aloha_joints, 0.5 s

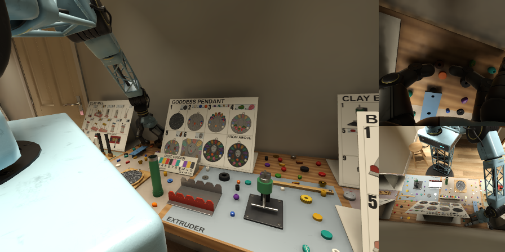R joints -65 71 -14 60 9 43 105, 565 743 794, 17 4 -98, 63 -77 7, 27, tips 0 -26 158, 30 124 157, 0 24 161, -30 122 159. Torso joints 564. Camera 153 -163 1141, 59 77 -26, 78 -62 -8
[-1.129, 1.237, -0.243, 1.054, 0.153, 0.743, 1.835, 0.18, 0.000, -0.026, 0.158, 0.030, 0.124, 0.157, 0.000, 0.024, 0.161, -0.030, 0.122, 0.159, 0.564]

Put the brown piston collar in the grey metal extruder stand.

[-1.128, 1.251, -0.243, 1.035, 0.154, 0.747, 1.838, 0.17, 0.000, -0.026, 0.157, 0.030, 0.125, 0.157, 0.000, 0.024, 0.161, -0.030, 0.126, 0.156, 0.564]
